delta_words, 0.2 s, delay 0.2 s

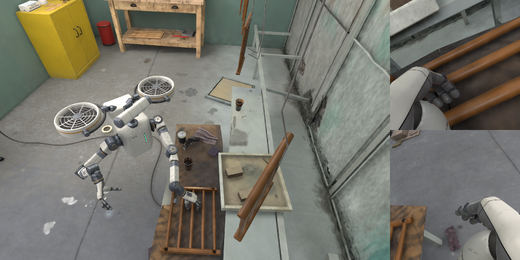R -483 1222 620, 79 60 -10, -32 28 -90, 96, tips 15 -12 123, 21 106 124, 4 106 125, -13 107 122, -28 104 102. L -14 1459 672, 9 96 -25, -99 10 4, 50, tips 15 -14 124, 21 -79 125, 4 -79 125, -12 -80 122, -27 -82 109. Camera 1768, 0 71 70, 100 0 0

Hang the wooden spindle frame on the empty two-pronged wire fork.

R right 0 L down 12 tipaway 0 close 1t500500499i500500500m500500500r500500500
